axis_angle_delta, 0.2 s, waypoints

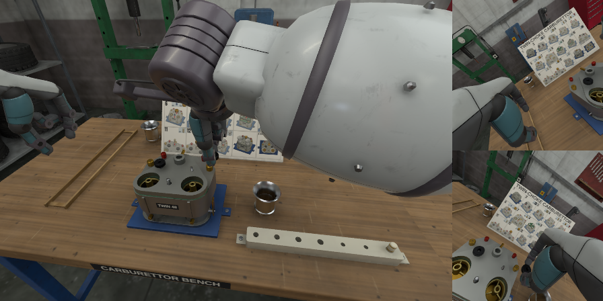R 742 -55 1014, 5 0 -100, 100 2 5, 8, tips 22 38 153, 23 78 155, 9 56 79. L 702 279 1043, 1 0 -100, -100 3 -1, 23, tips 22 -28 153, 22 -88 155, 9 -54 92. Camera 385 -147 1284, 80 14 -59, 16 -99 -1

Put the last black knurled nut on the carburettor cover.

right position: -0.6 4.1 0.0; rotation: 0.07 -0.04 1.00 3.5; gripper: 0.0; thumb: 0.1 0.8 -0.2; index: 0.1 -0.8 -0.2; middle: 0.0 0.0 0.0
left position: 0.0 0.0 0.1; rotation: -0.02 -1.00 -0.02 0.1; gripper: 2.3; thumb: 0.0 0.0 0.0; index: 0.0 0.0 0.0; middle: 0.0 0.0 0.0
